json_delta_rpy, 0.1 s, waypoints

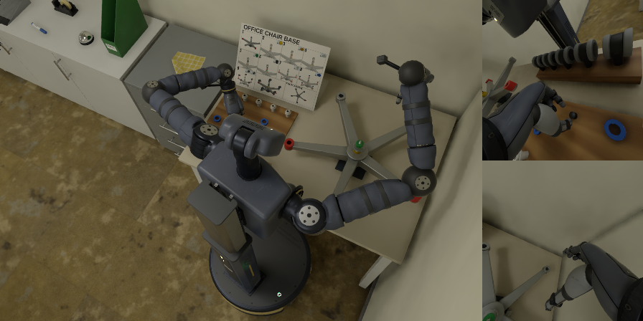R 620 -220 1175, 0 0 -100, 100 0 0, 96, tips 15 -12 123, 21 106 124, 4 106 125, -13 107 122, -28 104 102. L 321 369 829, 0 0 -100, 57 82 0, 15, tips 15 -26 125, 15 -68 126, 6 -43 74, -10 -40 66, -22 -39 59. Base. Camera -302 -423 2300, 29 37 -88, 65 -76 -11

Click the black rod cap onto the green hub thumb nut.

{"right": {"position": {"x": -0.1, "y": -0.2, "z": -0.6}, "thumb": {"thumb_x": 0.0, "thumb_y": 0.1, "thumb_z": 0.0}}, "left": {"position": {"x": 0.2, "y": -0.3, "z": 0.2}, "rotation": {"roll": -0.1, "pitch": -0.2, "yaw": 0.3}, "thumb": {"thumb_x": 0.1, "thumb_y": 0.2, "thumb_z": 0.3}, "index": {"index_x": -0.5, "index_y": -0.5, "index_z": -0.1}, "middle": {"middle_x": -0.1, "middle_y": 0.2, "middle_z": -0.8}, "ring": {"ring_x": -0.1, "ring_y": -0.2, "ring_z": -0.9}, "little": {"little_x": 0.6, "little_y": 0.2, "little_z": -0.8}}, "base": {"forward": 0.1, "left": 0.0, "turn_left": 0.0}}
